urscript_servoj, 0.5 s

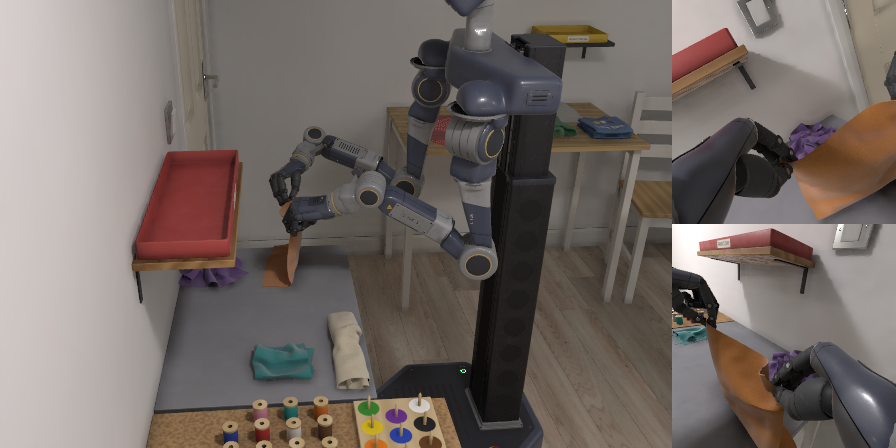R joints 20 14 1 92 63 -87 -36, 481 -142 131, -1 62 -78, 83 44 34, 0, tips 19 50 121, 27 55 126, 8 48 124, -10 43 56, -22 42 51. L joints 37 -3 -48 121 8 -59 3, 468 77 161, 33 -27 -90, -92 13 -38, 0, tips 17 -50 121, 27 -55 126, 6 -48 122, -10 -43 56, -22 -41 51. Torso joints 580. Base. Camera 515 1616 942, -8 -89 -44, -100 9 0
servoj([0.3474, 0.2491, 0.0208, 1.6042, 1.0960, -1.5108, -0.6213]) # right
rq_move(255) # right
set_thumb([0.019, 0.050, 0.121]) # right
set_index([0.027, 0.055, 0.126]) # right
set_middle([0.008, 0.048, 0.124]) # right
set_ring([-0.010, 0.043, 0.056]) # right
set_little([-0.022, 0.042, 0.051]) # right
servoj([0.6463, -0.0607, -0.8351, 2.1132, 0.1335, -1.0312, 0.0511]) # left
rq_move(255) # left
set_thumb([0.017, -0.050, 0.121]) # left
set_index([0.027, -0.055, 0.126]) # left
set_middle([0.006, -0.048, 0.122]) # left
set_ring([-0.010, -0.043, 0.056]) # left
set_little([-0.022, -0.041, 0.051]) # left
set_torso([0.580])
set_base([0.000, 0.000, 0.0000])

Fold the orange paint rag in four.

servoj([0.3606, 0.1810, 0.0218, 1.6239, 1.0947, -1.5214, -0.7242]) # right
set_thumb([0.018, 0.069, 0.111]) # right
set_index([0.020, 0.039, 0.119]) # right
set_middle([0.005, 0.039, 0.118]) # right
set_little([-0.021, 0.041, 0.052]) # right
servoj([0.6771, -0.2600, -0.7981, 2.1305, 0.1279, -0.9287, -0.1298]) # left
set_thumb([0.018, -0.066, 0.112]) # left
set_index([0.021, -0.039, 0.119]) # left
set_middle([0.005, -0.042, 0.118]) # left
set_ring([-0.011, -0.043, 0.056]) # left
set_little([-0.021, -0.041, 0.051]) # left
set_torso([0.579])
set_base([0.000, 0.000, -0.0003])
